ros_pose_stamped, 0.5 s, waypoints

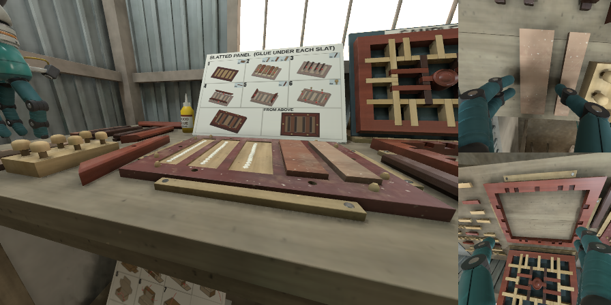R 370 -371 202, 29 -17 -94, 2 98 -17, 126, tips 0 -75 146, 12 74 147, -12 74 147. L 376 490 48, 0 1 -100, 1 -100 -1, 65, tips 0 42 146, 12 -41 147, -12 -40 147. Base. Head 14 17. Camera 181 23 94, 93 23 -30, 25 -97 0
right_pose: {position: {x: 0.3703, y: -0.3708, z: 0.2024}, orientation: {x: -0.004, y: 0.985, z: -0.087, w: 0.148}}
right_gripper: {position: 0.1261}
right_thumb: {thumb_x: 0.0000, thumb_y: -0.0749, thumb_z: 0.1456}
right_index: {index_x: 0.0115, index_y: 0.0737, index_z: 0.1467}
right_middle: {middle_x: -0.0115, middle_y: 0.0737, middle_z: 0.1467}
left_pose: {position: {x: 0.3758, y: 0.4902, z: 0.0476}, orientation: {x: -1.000, y: -0.007, z: 0.000, w: 0.006}}
left_gripper: {position: 0.0651}
left_thumb: {thumb_x: 0.0000, thumb_y: 0.0420, thumb_z: 0.1456}
left_index: {index_x: 0.0115, index_y: -0.0406, index_z: 0.1469}
left_middle: {middle_x: -0.0115, middle_y: -0.0397, middle_z: 0.1469}
base: {forward: 0.0000, left: 0.0000, turn_left: 0.000}
head: {pan: 0.248, tilt: 0.300}

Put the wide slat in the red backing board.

right_pose: {position: {x: 0.3703, y: -0.3708, z: 0.2025}, orientation: {x: -0.003, y: 0.985, z: -0.087, w: 0.148}}
right_index: {index_x: 0.0115, index_y: 0.0736, index_z: 0.1468}
right_middle: {middle_x: -0.0115, middle_y: 0.0736, middle_z: 0.1468}
left_pose: {position: {x: 0.3760, y: 0.4907, z: 0.0145}, orientation: {x: -1.000, y: -0.009, z: -0.001, w: 0.007}}
left_gripper: {position: 0.0652}
left_thumb: {thumb_x: 0.0000, thumb_y: 0.0421, thumb_z: 0.1455}
left_index: {index_x: 0.0115, index_y: -0.0409, index_z: 0.1469}
left_middle: {middle_x: -0.0115, middle_y: -0.0400, middle_z: 0.1469}
base: {forward: -0.0001, left: 0.0002, turn_left: 0.000}
